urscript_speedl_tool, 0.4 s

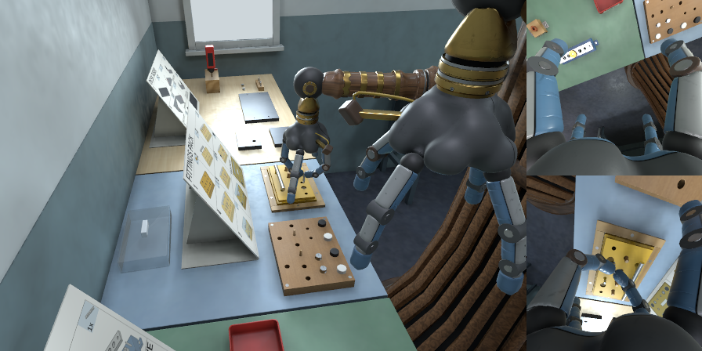R 112 594 882, 0 100 -1, -93 0 36, 2, tips 0 -11 163, 131 0 168, 0 11 163, -131 0 169. L 203 309 349, 0 100 1, -52 0 85, 195, tips 0 110 179, 110 0 179, 0 -110 179, -110 0 179. Base. Camera 672, -1 56 83, 100 2 0

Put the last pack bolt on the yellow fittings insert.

speedl(in_tool([-0.087, 0.035, 0.030, -0.01, 0.01, -0.17]), a=5) # right
rq_move(255) # right
set_thumb([0.000, 0.000, 0.000]) # right
set_index([0.000, 0.000, 0.000]) # right
set_middle([0.000, 0.000, 0.000]) # right
set_ring([0.000, 0.000, 0.000]) # right
speedl(in_tool([0.000, 0.000, 0.000, 0.00, 0.00, 0.00]), a=5) # left
rq_move(0) # left
set_thumb([0.000, 0.000, 0.000]) # left
set_index([0.000, 0.000, 0.000]) # left
set_middle([0.000, 0.000, 0.000]) # left
set_ring([0.000, 0.000, 0.000]) # left
set_base([0.000, 0.000, 0.000])
